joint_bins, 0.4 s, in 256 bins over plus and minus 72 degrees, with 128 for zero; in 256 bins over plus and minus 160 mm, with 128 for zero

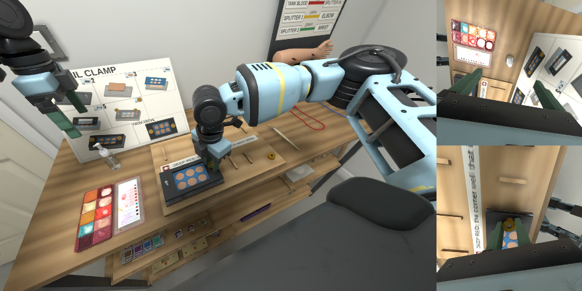R joints 130 34 -104 112 97 -80 145, 458 -129 58, 0 0 -100, -94 -35 0, 25. L joints 128 19 -79 58 91 -108 -48, 628 175 208, -1 1 -100, 100 4 -1, 110. Torso joints 391. Base. Head -24 46. Camera 193 -33 435, 63 -28 -72, -41 -91 0

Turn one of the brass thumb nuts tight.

129 128 127 128 128 129 158 88 128 128 128 128 128 128 128 255 128 128 128 128 128 128
